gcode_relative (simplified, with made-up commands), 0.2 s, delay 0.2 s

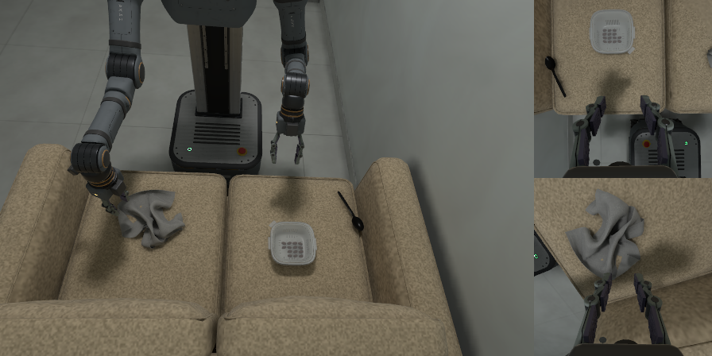R 587 -235 147, 0 0 -100, 93 -38 0, 38. L 443 245 200, 37 0 -93, 0 -100 0, 58. Camera 1029 100 1033, -52 9 -85, 2 100 9

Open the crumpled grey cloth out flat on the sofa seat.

T1 G91 G1 X0.4 Y0.5 Z-19.2
T2 G91 G1 X0.8 Y-0.2 Z-19.1
